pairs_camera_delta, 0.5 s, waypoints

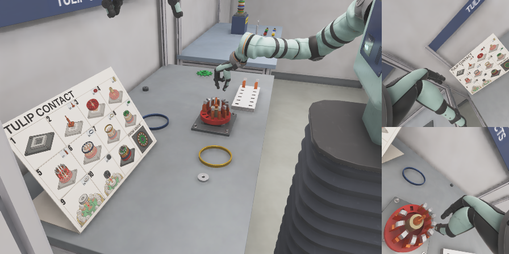R 118 -154 1072, -1 85 53, -75 -35 55, 6, tips 13 25 105, 13 53 106, 5 35 60. L -69 -176 416, -1 86 51, 99 9 -14, 81, tips 13 10 103, 18 -89 104, 3 -89 105. Base. Camera 563, 1 -86 -51

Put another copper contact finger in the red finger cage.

R: position x=+87 y=-90 z=+149 rotation rx=-0.4 ry=+29.2 rz=+17.1 grip=+1 thumb thumb_x=-1 thumb_y=+0 thumb_z=+0 index index_x=+0 index_y=+0 index_z=+0 middle middle_x=+0 middle_y=+1 middle_z=+2 | L: position x=+0 y=-1 z=+1 | base forward=+0 left=+0 turn_left=+0.0
